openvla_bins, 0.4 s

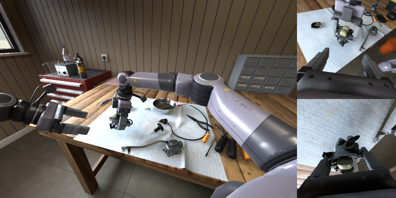R -135 105 518, -23 90 36, 37 43 -82, 81. L -247 88 417, 71 32 63, 50 41 -77, 94. Camera 403, 0 -88 -47

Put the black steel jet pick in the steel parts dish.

118 119 151 128 185 158 193 128 128 128 128 128 128 255
